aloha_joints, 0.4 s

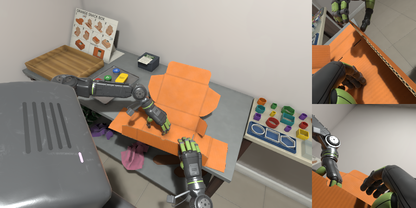R joints -10 27 -12 119 125 -17 -96, 437 -101 916, 70 60 -39, 30 24 92, 44, tips 16 19 124, 21 77 125, 4 78 125, -13 79 122, -27 80 109. L joints 83 32 -96 84 112 -51 -48, 501 52 857, 2 0 -100, -4 100 0, 64, tips 14 -6 125, 19 -86 126, 4 -86 125, -12 -91 121, -27 -90 109. Torso joints 381. Base. Camera 24 -178 1564, 63 32 -70, 50 -86 6
[1.457, 0.564, -1.681, 1.461, 1.946, -0.883, -0.831, 0.67, 0.014, -0.006, 0.125, 0.019, -0.086, 0.126, 0.004, -0.086, 0.125, -0.012, -0.091, 0.121, -0.027, -0.090, 0.109, -0.178, 0.463, -0.205, 2.080, 2.175, -0.298, -1.680, 0.45, 0.016, 0.019, 0.124, 0.021, 0.077, 0.125, 0.004, 0.078, 0.125, -0.013, 0.079, 0.122, -0.027, 0.080, 0.109, 0.381, 0.000, 0.000, 0.000]

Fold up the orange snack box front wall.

[1.433, 0.562, -1.687, 1.455, 1.947, -0.877, -0.850, 0.69, 0.015, -0.007, 0.125, 0.021, -0.088, 0.126, 0.004, -0.090, 0.125, -0.012, -0.092, 0.122, -0.028, -0.093, 0.108, -0.252, 0.512, -0.195, 2.195, 2.165, -0.239, -1.653, 0.42, 0.013, 0.022, 0.124, 0.021, 0.077, 0.125, 0.004, 0.078, 0.126, -0.013, 0.079, 0.122, -0.027, 0.080, 0.109, 0.381, 0.000, 0.000, 0.000]
